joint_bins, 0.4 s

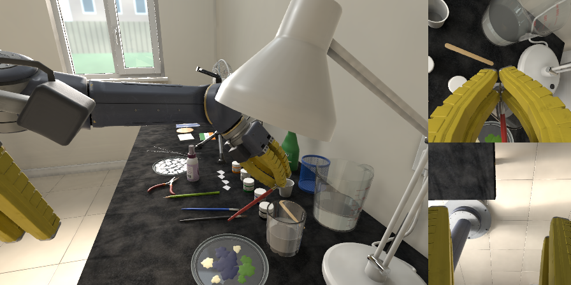R joints 96 9 -111 73 127 -86 60, 666 0 238, 0 0 -100, 44 -90 0, 110. L joints 65 -13 79 64 125 60 172, 832 454 125, 63 18 -76, 75 -41 52, 0. Camera 862 -28 393, -36 87 -35, 93 37 -2

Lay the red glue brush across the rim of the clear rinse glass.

128 128 128 128 128 128 128 255 163 139 214 107 134 62 126 0
